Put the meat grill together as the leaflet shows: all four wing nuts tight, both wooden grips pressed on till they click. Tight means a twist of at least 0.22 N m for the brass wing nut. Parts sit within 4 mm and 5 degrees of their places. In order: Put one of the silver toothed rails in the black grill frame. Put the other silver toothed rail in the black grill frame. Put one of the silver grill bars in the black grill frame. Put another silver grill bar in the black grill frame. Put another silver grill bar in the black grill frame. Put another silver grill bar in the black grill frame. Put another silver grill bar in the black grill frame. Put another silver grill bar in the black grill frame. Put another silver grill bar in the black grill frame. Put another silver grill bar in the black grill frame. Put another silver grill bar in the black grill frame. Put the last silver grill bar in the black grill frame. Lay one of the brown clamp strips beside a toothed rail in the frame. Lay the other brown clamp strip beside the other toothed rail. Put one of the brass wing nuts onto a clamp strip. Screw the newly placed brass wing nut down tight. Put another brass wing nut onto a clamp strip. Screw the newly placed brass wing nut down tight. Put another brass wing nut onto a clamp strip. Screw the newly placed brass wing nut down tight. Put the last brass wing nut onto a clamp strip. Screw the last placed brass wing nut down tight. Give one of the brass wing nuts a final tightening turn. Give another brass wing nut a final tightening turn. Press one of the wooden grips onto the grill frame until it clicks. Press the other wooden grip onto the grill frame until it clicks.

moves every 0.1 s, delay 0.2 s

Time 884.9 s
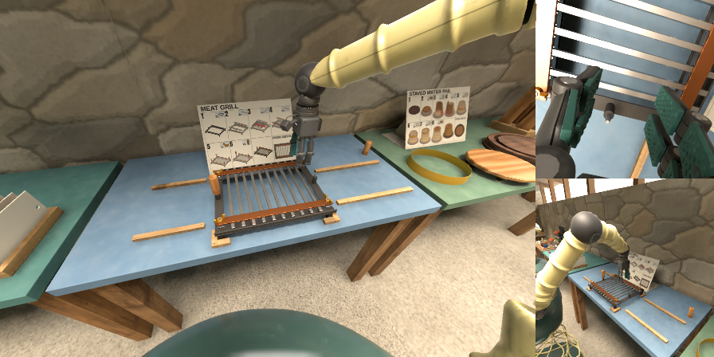C541 R531586382499600500479499598054e609482301 E500541

R547499523e523513497
R545500528e518514501
R543500531e514514505
R540500533e511514508
R541499534e509515510
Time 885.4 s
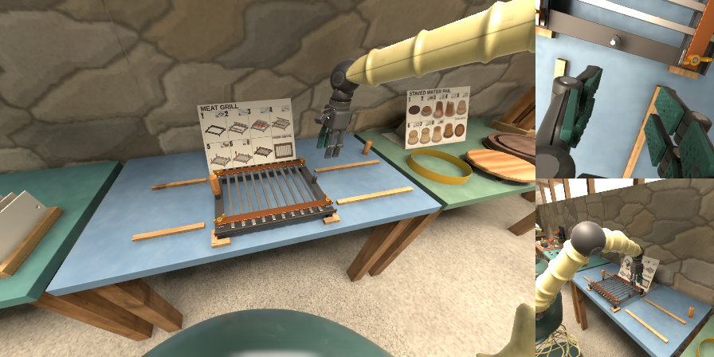C541 R557586395499600500479500598054e622490300 E500541

R540500533e507514510
R540500533e506515511
R539500534e505515513
R539499535e503515514
R540499535e501516516
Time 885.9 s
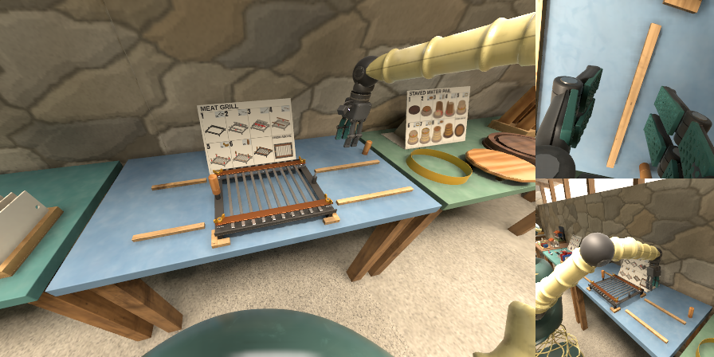C541 R580586414499600500479500598054e626499306 E500541

R539500534e500517516
R540499534e498517518
R540499534e496518520
R539499534e494520522
R539500535e491521524
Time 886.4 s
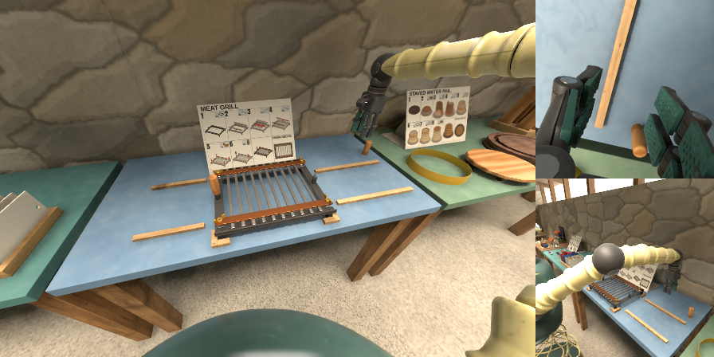C541 R603585433499600500479500598054e626509316 E500541

R539500535e489524526
R536503532e489526526
R532510528
R522521521
R508534510
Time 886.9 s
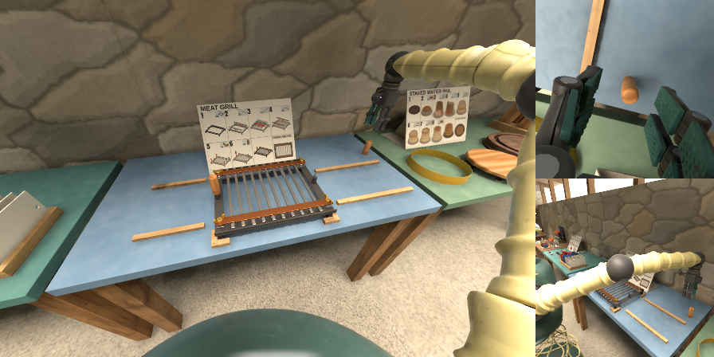C541 R624587450499600500479499598054e621523330 E500541

R500537502
R498530500
R498519500e505507501
R498508500e504504499
hold
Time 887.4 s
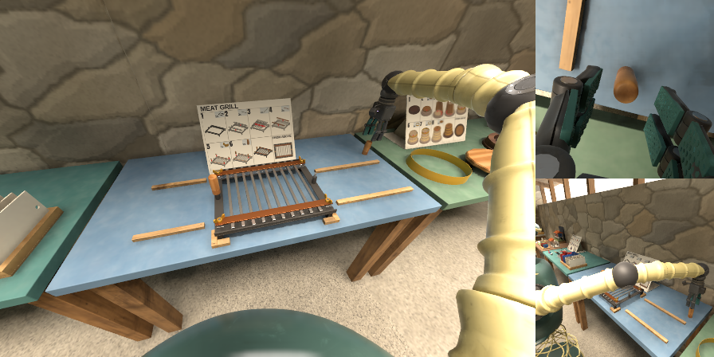C541 R627604453499600501479499598054e622530333 E500541

hold
hold
hold
R501508501
R501518502
